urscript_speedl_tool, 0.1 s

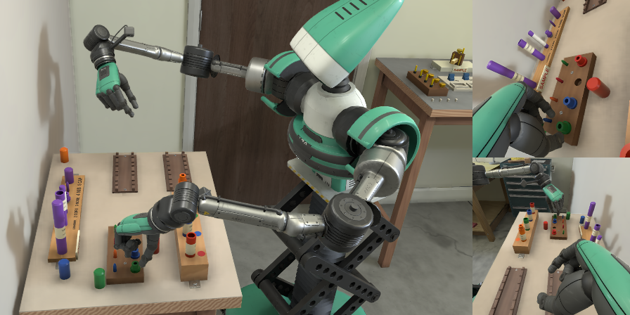R -229 657 1321, 57 82 -4, -7 0 -100, 21, tips 15 22 124, 15 72 126, 7 43 74, -10 40 66, -22 39 60. L -149 794 877, -13 98 -12, 83 5 -55, 14, tips 15 -26 125, 15 -68 125, 6 -43 73, -10 -40 66, -22 -39 60. Base. Camera 843, 5 51 86, 100 -9 0

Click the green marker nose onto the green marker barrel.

speedl(in_tool([0.000, 0.000, 0.000, 0.00, 0.00, 0.00]), a=5) # right
rq_move(200) # right
set_thumb([0.000, 0.000, 0.000]) # right
set_index([0.000, 0.000, 0.000]) # right
set_middle([0.000, 0.000, 0.000]) # right
set_ring([0.000, 0.000, 0.000]) # right
set_little([0.000, 0.000, 0.000]) # right
speedl(in_tool([0.002, 0.001, 0.030, 0.00, 0.00, 0.00]), a=5) # left
rq_move(218) # left
set_thumb([0.000, 0.000, 0.000]) # left
set_index([0.000, 0.000, 0.000]) # left
set_middle([0.000, 0.000, 0.000]) # left
set_ring([0.000, 0.000, 0.000]) # left
set_little([0.000, 0.000, 0.000]) # left
set_base([0.000, 0.000, 0.00])
